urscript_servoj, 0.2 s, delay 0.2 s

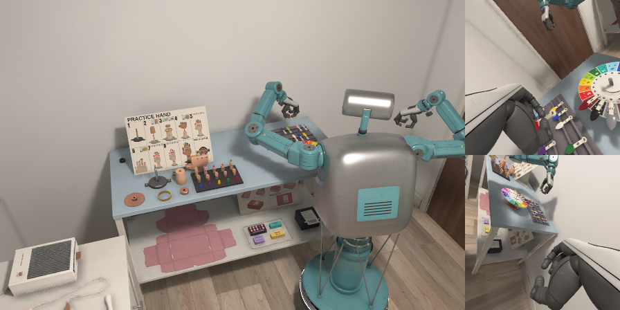R joints 14 79 42 125 112 -91 -10, 401 -351 166, 0 0 -100, 67 74 0, 8, tips 17 31 106, 18 63 108, 6 43 74. L joints 104 46 -58 86 106 -88 -32, 582 208 165, 0 0 -100, -27 96 0, 0, tips 17 -35 106, 19 -54 108, 7 -43 69. Torso joints 131. Base. Camera -1197 705 1221, 81 -8 -58, -11 -99 -2
servoj([0.2387, 1.3797, 0.7387, 2.1793, 1.9473, -1.5883, -0.1751]) # right
rq_move(235) # right
set_thumb([0.017, 0.031, 0.106]) # right
set_index([0.018, 0.063, 0.108]) # right
set_middle([0.006, 0.043, 0.074]) # right
servoj([1.8171, 0.8018, -1.0094, 1.4986, 1.8434, -1.5351, -0.5505]) # left
rq_move(255) # left
set_thumb([0.017, -0.035, 0.106]) # left
set_index([0.019, -0.054, 0.108]) # left
set_middle([0.007, -0.043, 0.069]) # left
set_torso([0.131])
set_base([0.000, 0.000, 0.0000])

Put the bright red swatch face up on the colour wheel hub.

rq_move(234) # right
servoj([1.7461, 0.8313, -0.9962, 1.7206, 1.8582, -1.4820, -0.4938]) # left
rq_move(254) # left
set_thumb([0.017, -0.036, 0.105]) # left
set_index([0.019, -0.052, 0.107]) # left
